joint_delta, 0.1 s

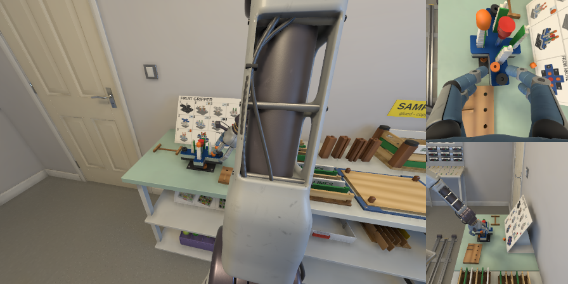R joints 64 14 128 58 37 -48, 626 -363 120, 56 0 -83, 37 -89 25, 30, tips 18 -23 147, 18 23 146, -18 49 147, -18 -49 147. Torso joints 315. Base. Head -52 31. Camera 295 119 511, 52 -68 -51, -79 -61 0

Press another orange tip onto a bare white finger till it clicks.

R501517509537488456499i500500500m500500500r500500500 B500500500
